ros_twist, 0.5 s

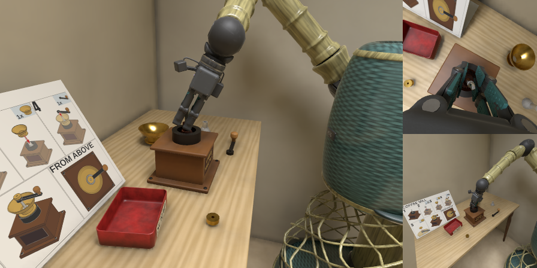R 656 160 165, 42 3 -91, 5 -100 0, 20. Camera 558 778 388, 8 -92 -39, -99 -10 3

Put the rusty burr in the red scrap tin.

twist: {linear: {x: 0.000, y: 0.000, z: 0.056}, angular: {x: 0.00, y: 0.00, z: 0.00}}
gripper: {position: 0.010}
